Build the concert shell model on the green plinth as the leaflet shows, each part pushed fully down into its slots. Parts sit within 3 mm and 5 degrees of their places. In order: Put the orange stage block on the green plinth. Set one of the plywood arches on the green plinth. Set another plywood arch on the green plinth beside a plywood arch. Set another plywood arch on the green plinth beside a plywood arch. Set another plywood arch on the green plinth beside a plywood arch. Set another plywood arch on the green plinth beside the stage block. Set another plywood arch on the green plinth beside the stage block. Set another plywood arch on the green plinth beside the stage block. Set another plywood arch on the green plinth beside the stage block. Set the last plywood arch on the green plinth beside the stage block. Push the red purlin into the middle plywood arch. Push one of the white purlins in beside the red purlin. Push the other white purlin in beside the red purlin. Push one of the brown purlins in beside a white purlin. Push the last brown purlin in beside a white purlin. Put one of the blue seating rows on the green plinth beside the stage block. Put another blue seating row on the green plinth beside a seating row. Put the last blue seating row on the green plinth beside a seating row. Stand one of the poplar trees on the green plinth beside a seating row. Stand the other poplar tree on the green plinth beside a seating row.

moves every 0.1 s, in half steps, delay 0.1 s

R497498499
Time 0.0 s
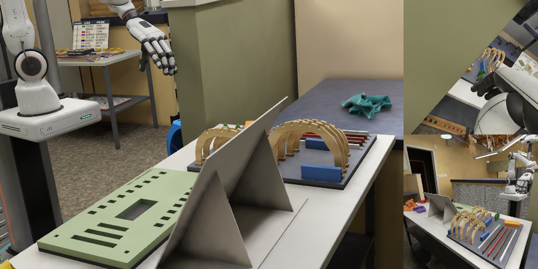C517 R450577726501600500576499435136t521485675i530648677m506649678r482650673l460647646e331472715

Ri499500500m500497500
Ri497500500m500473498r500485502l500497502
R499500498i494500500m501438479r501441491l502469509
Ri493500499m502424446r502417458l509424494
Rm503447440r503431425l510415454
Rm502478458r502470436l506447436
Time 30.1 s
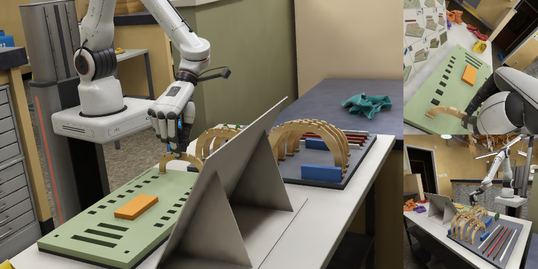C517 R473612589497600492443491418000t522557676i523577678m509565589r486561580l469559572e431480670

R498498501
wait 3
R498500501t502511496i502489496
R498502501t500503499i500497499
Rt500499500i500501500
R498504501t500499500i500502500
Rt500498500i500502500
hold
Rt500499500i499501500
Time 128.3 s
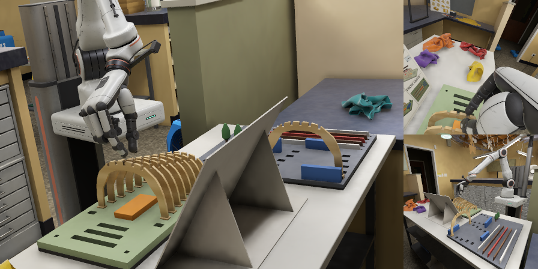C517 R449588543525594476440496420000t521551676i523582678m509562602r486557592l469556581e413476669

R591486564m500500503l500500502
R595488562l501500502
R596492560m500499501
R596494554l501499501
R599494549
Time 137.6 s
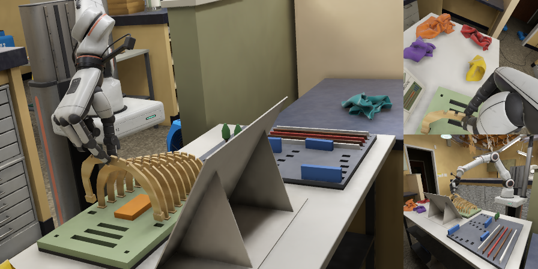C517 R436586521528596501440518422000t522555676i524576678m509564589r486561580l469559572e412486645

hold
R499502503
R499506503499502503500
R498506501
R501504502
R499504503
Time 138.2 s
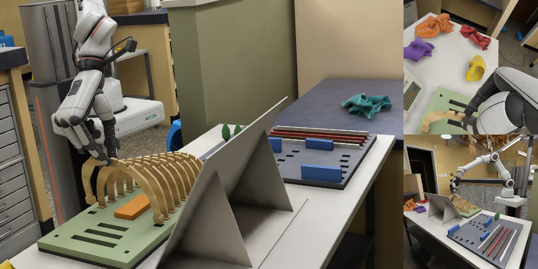C517 R436588521527596500439517423000t522555676i524576678m509564589r486561580l469559572e413487645

R499504503
R499502498500502500500
R500500494
R501500496500504500500
R496502501497504499500t504517494
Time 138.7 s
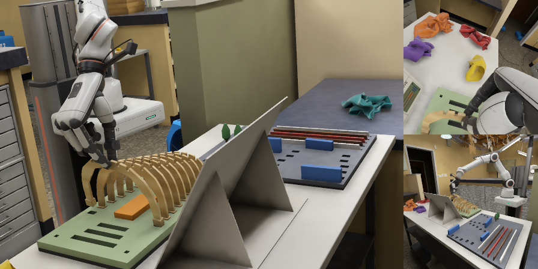C517 R436589520527596500437517424000t522555676i524576678m509564589r486561580l469559572e413488643

R492504509496502495500
R491506511496500495500
R492506509496500495500
R492506509496500495500
R492508509496500495500
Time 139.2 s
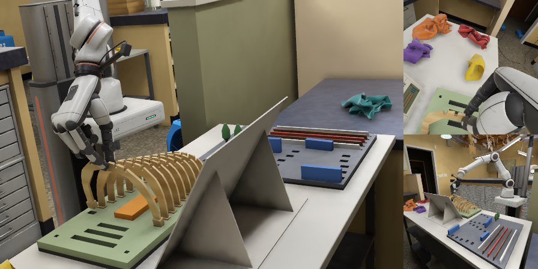C517 R434590521531595496438518424000t522556676i524576678m509564589r486561580l469559572e411486646

R492506507498500494500
R492506507498500494500
R493504504
R496502501497498499500
R500500500496496501500
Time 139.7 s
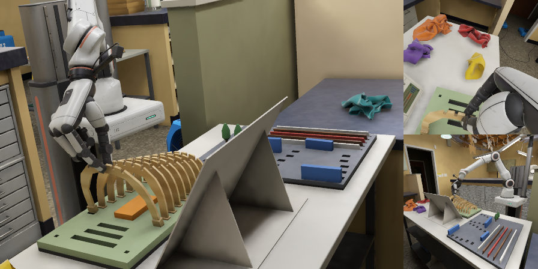C517 R433592522535594495439518423000t522555676i524576678m509564589r486561580l469559572e410485647

R502496506492496502500
R504496511493498504500
R505496515493500504500
R506498513493502504500
R504498513493502504500
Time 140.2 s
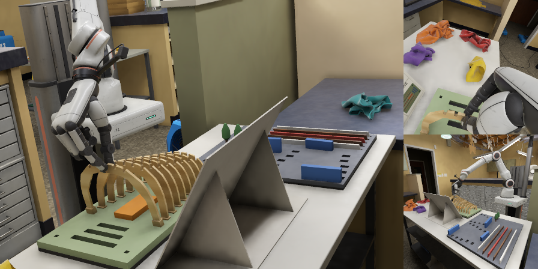C517 R434592524532594489440512421000t522555676i524576678m509564589r486561580l469559572e410483650

R504498513493500504500
R505500515492500502500
R507500515494500502500
R506500513495500504500
R504500511495500504500
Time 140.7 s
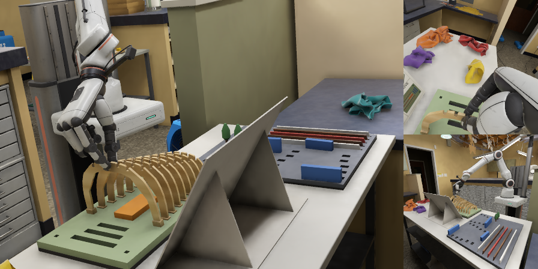C517 R435592527529594484440505420000t522555676i524576678m509564589r486561580l469559572e411481654

R504502513495500504500
R506502513493500504500
R506502513493500504500
R504502513494500502500
R504504511496500501500
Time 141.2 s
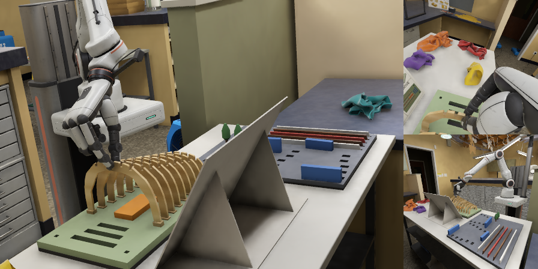C517 R437593529526594478440498420000t522555676i524576678m509564589r486561580l469559572e411480657

R502506508
R502508506498500501500
R501506504
hold
hold
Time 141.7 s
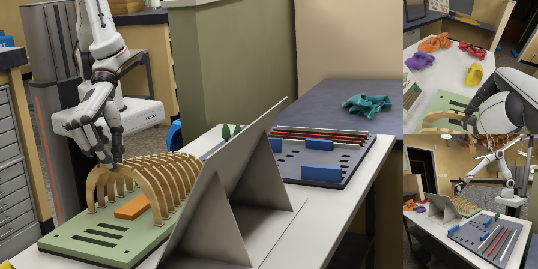C517 R438594530525594477440496420000t522555676i523576678m509564589r486561580l469559572e412480657

Rt502512496i501489496
Rt500503499i500497499
Rt500499500i500501500
Rt500499500i500501500
Rt500498500i500502500
Rt500498500i500502500
R498500501t500497500i500504500
Ri500503500
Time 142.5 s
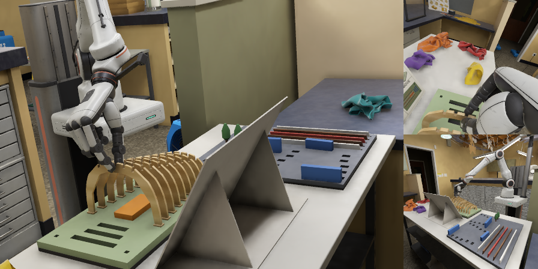C517 R437595530525594477440497420000t522551676i524579678m509564589r486561580l469559572e412480657

Rt500499500i499504500m500500503r500499502l500499502
Rm500498510r500497508l501497507
Rm500499507r500498505l500498505
Rt500499500m500499510r500496506l501497505
R501494502m499499507r500497505l501498504
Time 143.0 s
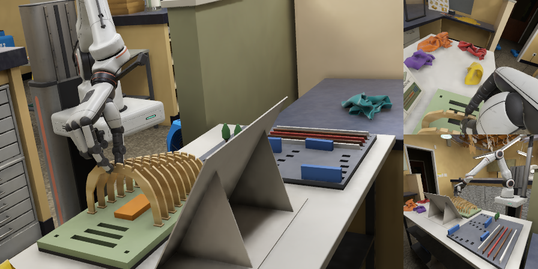C517 R437595530525594477440497420002t522550676i523583678m509563598r486558586l469556578e412480657

R501486502m500498506
R499478503m500500503r500500503l501500503
R499474503r500501502
R499476503r500501502l500501502
R501486502r500501502l500501502
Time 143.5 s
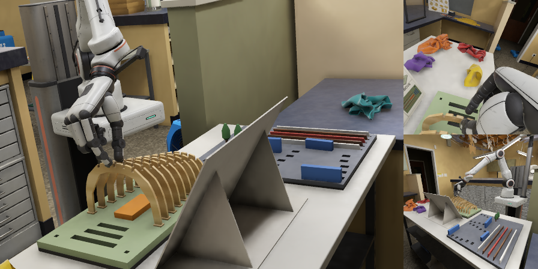C517 R437590530525594477440496420002t522549676i523583678m509562605r486557592l470555583e411479659

hold
hold
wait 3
R496498501
hold
hold
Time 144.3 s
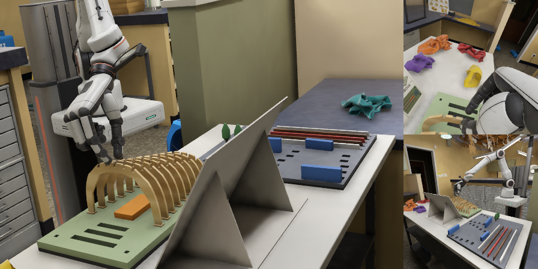C517 R437589530525594477440497420002t522549676i523583678m509562605r486557594l470556585e411479659

R509490510
R524480522501500502500
R545484543501500504500t500504499i500495499m500500499r500500499l500500499
R565494559501500504500t500501500i500498500m500500501r499500500l501500500
R575504566501500504500t500501500i500498500m500500501
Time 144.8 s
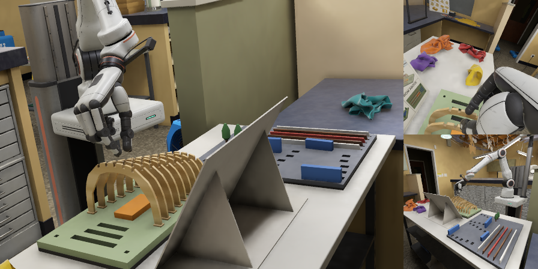C517 R446587538524594477440496420000t522551676i523580678m509562605r486557593l470556584e413477665

R580508569503500503500t500507498i501493497m500500497r500500498l500500498
R582512573505498503500t500499500i500501500m499500500r500500501l500499500
R582512573505498503500t500504499i501496499m500500499r500500499l500500499
R581512571t501508498i502492498m500500496r500501496l501501497
R581516571503500503500t501514496i502485495r500500496l501501496
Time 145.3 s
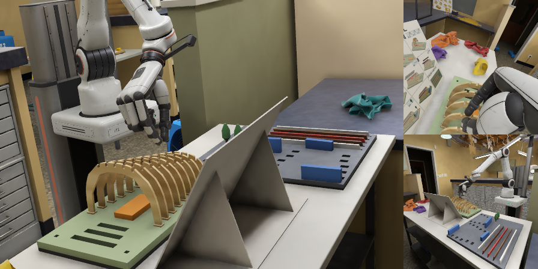C517 R469590557521595478440495420000t522556675i524575676m509562603r486557591l470556583e418477670

R581518571505498503500t499496502i498506502m500500503r500500502l500500502
R582516573505498503500t500497501i499504501m500500504r500500503l500499503
R579516572505500503500t500496502i499506502r500500503
R581516571505498503500m500500501l501500501
R580518569505498503500r500500501
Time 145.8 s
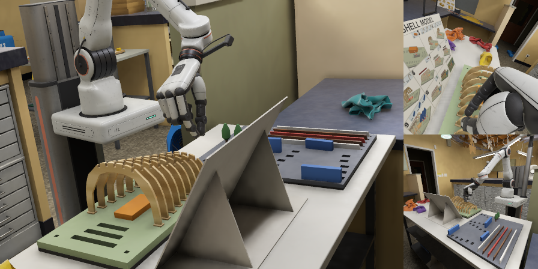C517 R491595577517597481440495420000t521553677i523580678m509562605r486557593l470555584e428479672

R578518570i500501500
R578518570504498501500
R580518569505498503500
R580518569
R581518571505498503500
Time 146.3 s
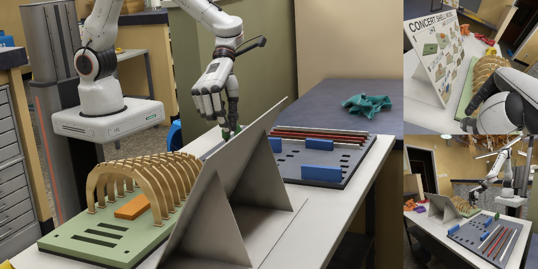C517 R513600596515597483440495420000t522552677i523580678m509562605r486557594l470556584e441484674

R578518570
R578520568504500501500
R580520569504500501500
R580520569503498503500
R578520570503498503500
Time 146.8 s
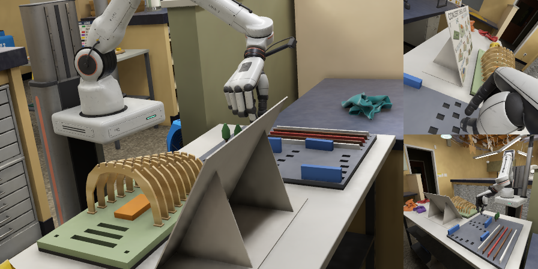C517 R536605615511598485440494420000t522552677i523580678m509562605r486557594l470556584e457494678

R578520570
R578520568504498501500
R580522567504498501500
R580524567504498501500
R575526566504498501500
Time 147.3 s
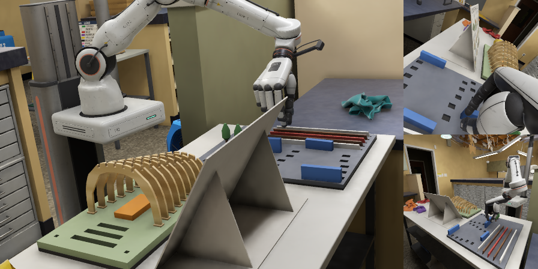C517 R558612634508599487440495420000t522552677i523580678m509562605r486557594l470556584e474510684

R575528565503498501500
R569530558503498501500
R549528543
R529524525
R514512510
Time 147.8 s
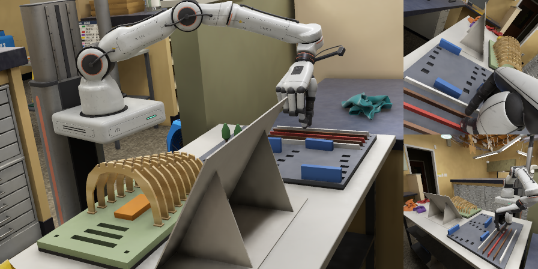C517 R573619648506599489441494420000t522552677i523580678m509562605r486557594l470556584e485532690

hold
R499498498
R497498499502500499500
R497498499
hold
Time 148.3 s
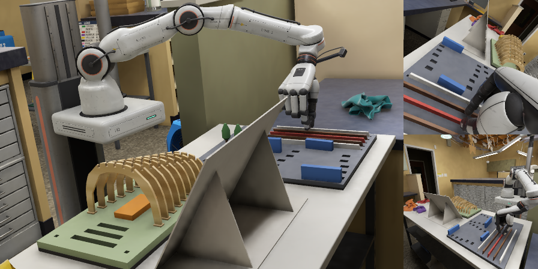C517 R574620648506599490441495419000t522552677i523580678m509562605r486557594l470556584e485533690

hold
hold
R497496499
R497496497
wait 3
R496508501
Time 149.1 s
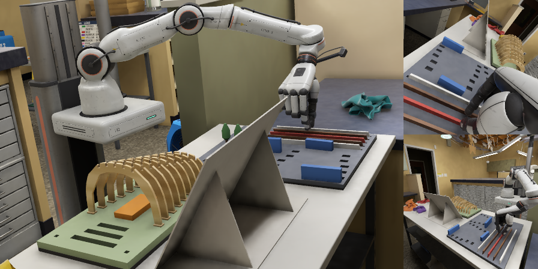C517 R574620648507599490441495419000t522552677i523580678m509562605r486557594l470556584e485533689

R496520501
R498528501
R498526501499500498500
R498520501
R498512501
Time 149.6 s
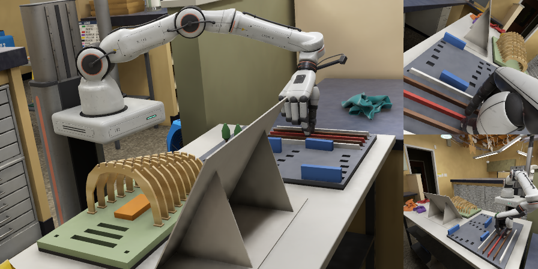C517 R574627648507599489441496419000t522552677i523580678m509562605r486557594l470556584e486535689

R497506499
hold
hold
hold
Rt500504500i500498500
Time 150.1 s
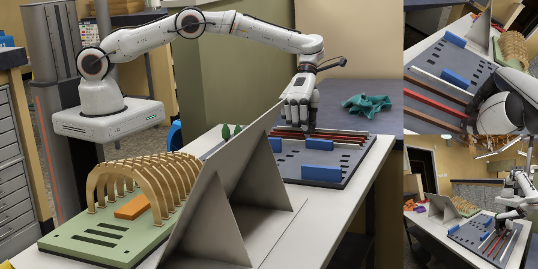C517 R574628648507599489441496419000t522552677i523580678m509562605r486557594l470556584e486536689

Rt500506500i500496501
hold
Rt500502499i501498499
Rt500506498i501494497m500500498r500500498l500500498
Rt501510496i502491495m500499495r500500496l501500496
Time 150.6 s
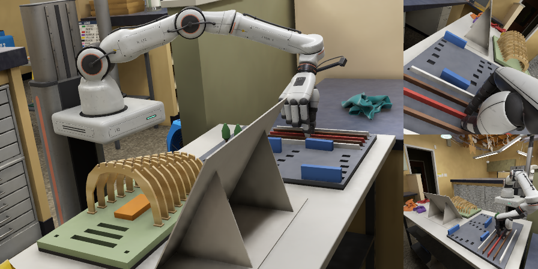C517 R574628648507599489441496419000t522555677i523579679m509562605r486557593l470556584e486536689

Ri502490496r500500496
Rt501510497m500500495r500500496l501501496
Ri501490497m500500495r500500496l501501496
Rr500501496
Rm500500496r500501496l500501497
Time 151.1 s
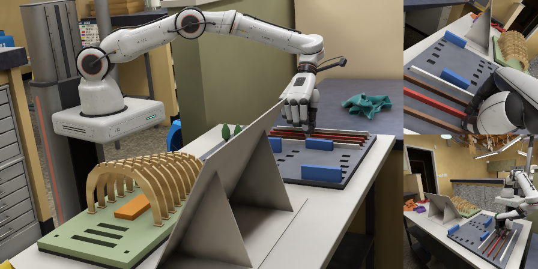C517 R574628648507599489441496419000t522556677i523578678m509561597r486557586l470557578e486536689

R496496499t501510497m500500496r500501496l500501497
R496484501
R496470499m500500496r499501497l500501497
R486448490501492502500
R474432477501482504500m500501497r499502498l500501498
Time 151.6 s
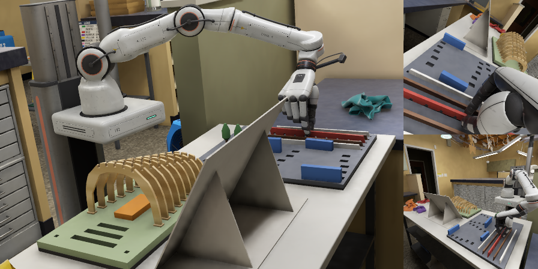C517 R573622647507599490443495418000t522556677i523578678m509562591r486558581l469558573e484530689

R455430464501476504500
R438440455501472504500m500502498r500502498l500501499
R426450446501472504500
R420454439502472506500
R415460437502472506500
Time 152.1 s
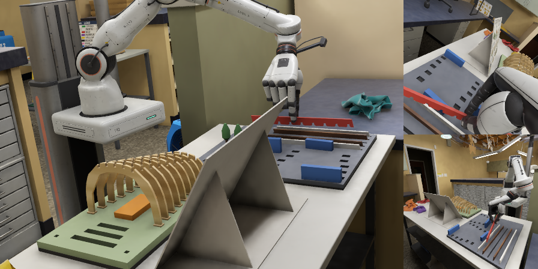C517 R557607634505600493467495406000t521556677i523578678m509564589r486561579l469560572e466501684

R414464435500470506500
R414468435497470505500
R415472437497472505500
R413474435499472504500
R414474435499472504500
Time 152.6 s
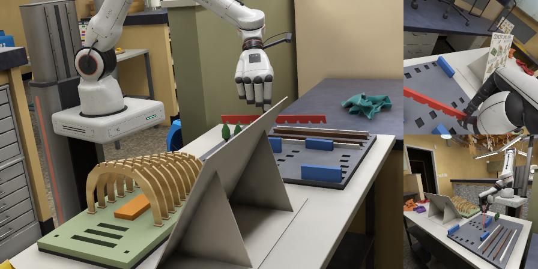C517 R533599617503600494496495400000t521556677i523578678m509564589r486561579l469560572e443483680

R414476435497472505500
R414478435497470505500
R412478433497470505500
R412478433497472505500
R414480435497472503500
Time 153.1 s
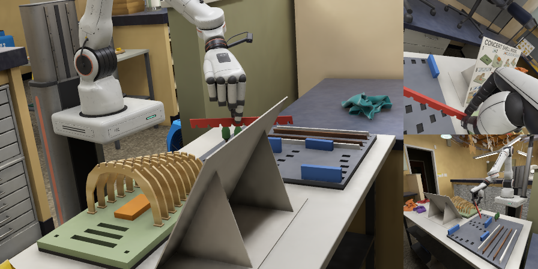C517 R510593598499600494525494403000t521556677i523578678m509564589r486561579l469560572e423476679

R414482433497472503500
R420484439497474503500
R429486447497476503500
R437488453497478503500
R448490462496482501500
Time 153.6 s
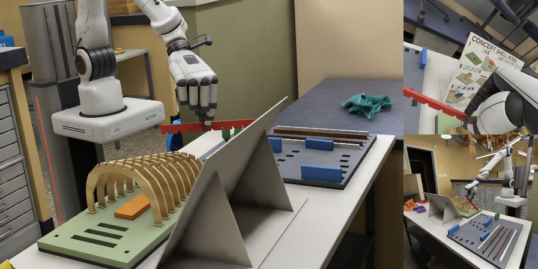C517 R489590582498600491549493413000t522556677i523578678m509564589r486561579l469560572e412473680

R454490466496486501500
R459492471497488503500
R464492473499488503500
R467494475498490501500
R466494473498490501500
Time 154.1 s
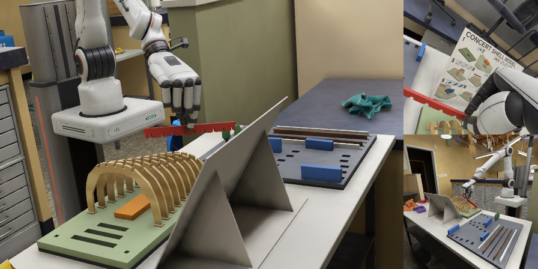C517 R478588574498599489559492420000t522556677i523578678m509564589r486561579l469560572e409473680

R464496473498488501500
R464496473498486501500
R460498473499486503500
R457498470499486503500
R454498466496484501500
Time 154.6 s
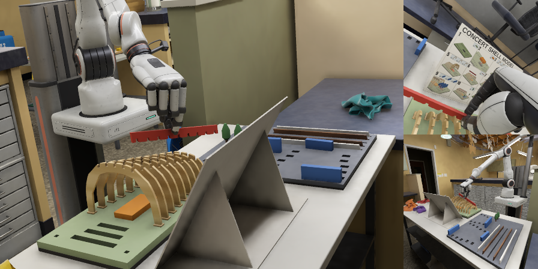C517 R468588566498599487569492428000t521556677i523578678m509564589r486561579l469560572e408474676

R448500460496480501500
R440506456496478501500
R448514460496482501500
R464522473498486501500
R479520486498490501500
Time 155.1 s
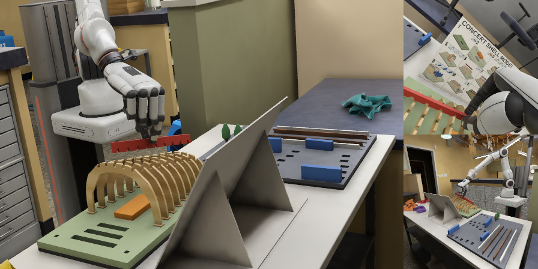C517 R454591556499599484580491441000t521556677i523578678m509564589r486561579l469560572e406476667

hold
hold
hold
hold
hold
R501500504
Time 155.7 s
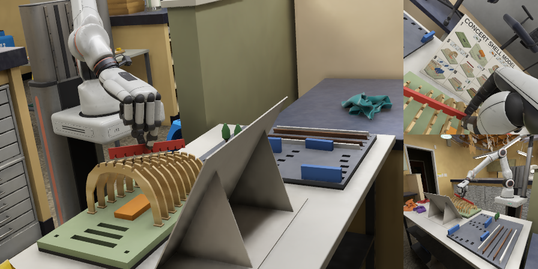C517 R453592555499599484581491442000t522556677i523578678m509564589r486561579l469560572e406476666

hold
hold
hold
R496500501501498502500
R494504502501498504500
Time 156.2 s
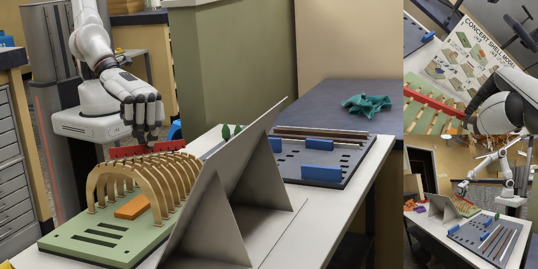C517 R454592555499599484581491443000t522556677i523578678m509564589r486561579l469560572e406476666

R494508502503498503500
R496508501
R498504501501500502500
R499504503
R499506503
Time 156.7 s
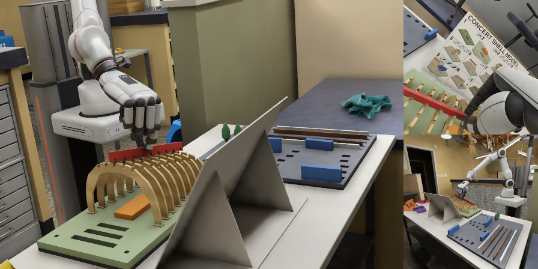C517 R453594555497599485582494443000t522556677i523578678m509564589r486561579l469560572e407477664

R499510503
R500510500
R500508500
R499506503
hold
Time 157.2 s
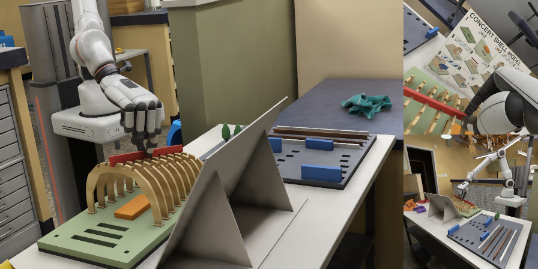C517 R453597555497599485582494443000t522556677i523578678m509564589r486561579l469560572e407477663

R501502502
R501502502
R501504502
R499506503
R498508501
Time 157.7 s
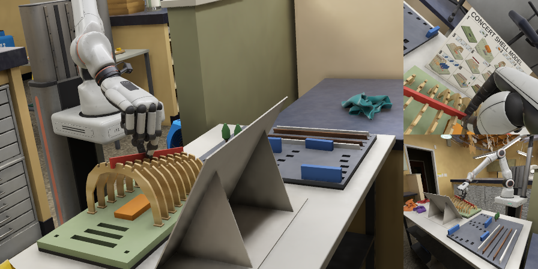C517 R453599556497599485582494443000t522556677i523578678m509564589r486561579l469560572e407477662

R498508501
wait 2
Rt501506498i501493498
Rt500501500i500498500
Rt500499500i500501500
Rt500499500i500501500
Rt500498500i500502500
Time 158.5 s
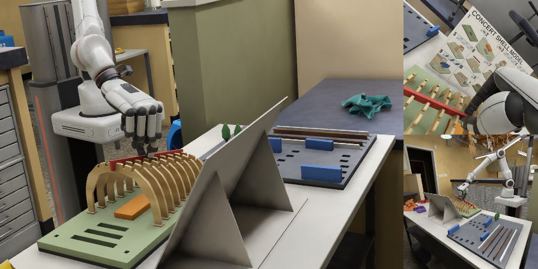C517 R453600555497599485582494443000t521555677i523580678m509564589r486561579l469560572e407478662

Rt500498500i499502500
Rt500498500i499502500
hold
Rt500498500i500501500m500500503r500498503l500499502
Rm500498510r500497509l501497508
Rm500499507r500499507l501498505
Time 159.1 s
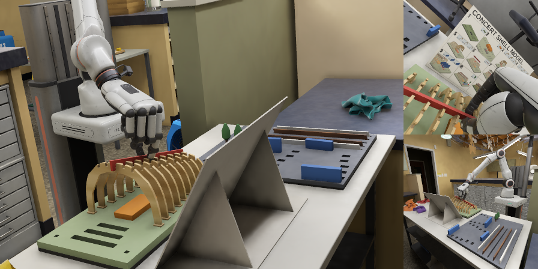C517 R452600555497599485582494443000t521551677i523582678m510563593r486558583l469558575e407478662

Rm499499510r500499504l501498508
R501496502m499499508r500500503l501499506
R501488502
R501480502m500500503r500500503
R498476501r500500503l500500501
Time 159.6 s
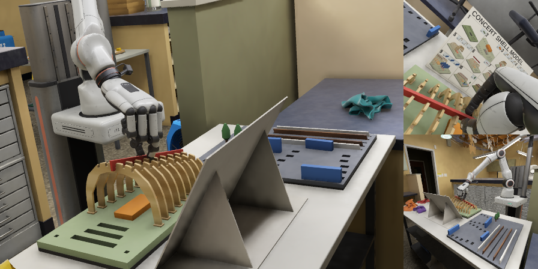C517 R453598556497599485582494443000t521551677i523582678m509561604r486558590l470556584e407477663

R498480501r500500503
R498488501m500500501r500500503
R501496502r500499502
hold
hold
R507484508500504500500t500501500i500498500
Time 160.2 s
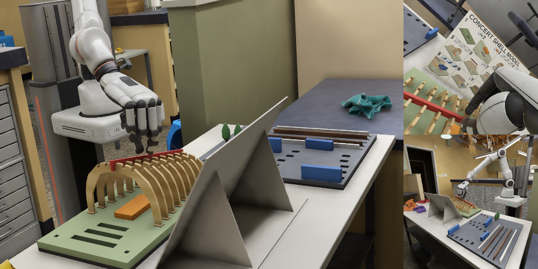C517 R453595555497599485582494443000t521551677i523582678m509562606r486557594l469556584e407477664

R518470517501508497500
R540472536503516497500i500499500
R560482552504522499500
R564492556504522499500
R555496550503520497500
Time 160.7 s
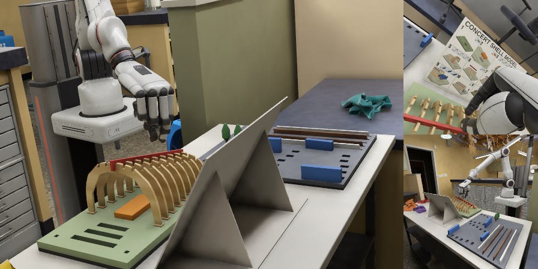C517 R465590566497599488572494431000t521552677i523581678m509562606r486557594l469556584e408474674

R549500541503516497500
R543500537501514497500
R538500534501514497500
R535502531503512497500
R534502529503512497500
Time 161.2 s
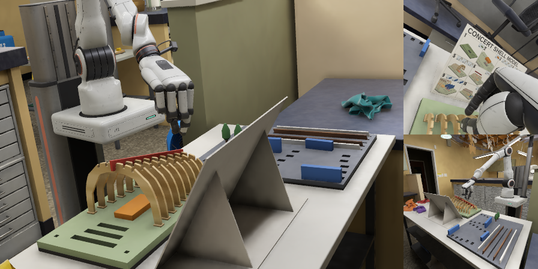C517 R477591575498600491562494422000t521552677i523581678m509562606r486557594l469556584e409473679

R532502530501512497500
R532502530501512497500
R535504531501512497500
R537504530501514497500
R540506536503514497500
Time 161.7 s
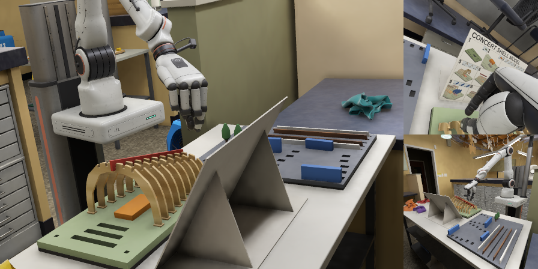C517 R487592584499600492552494415000t521552677i523581678m509562606r486557594l469556584e411473681

R549506541503516497500
R555508548503520495500
R565510555503524495500
R575514565503528495500
R580514569503528495500
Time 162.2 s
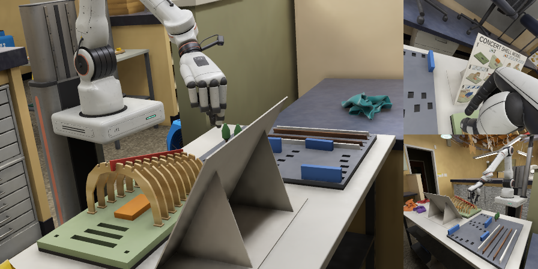C517 R504595598502600494533494406000t521552677i523581678m509562606r486557594l469556584e418474681

R581516571502528493500
R581516571502528493500
R580516569502528493500
R581518571502528493500
R578518570503526495500
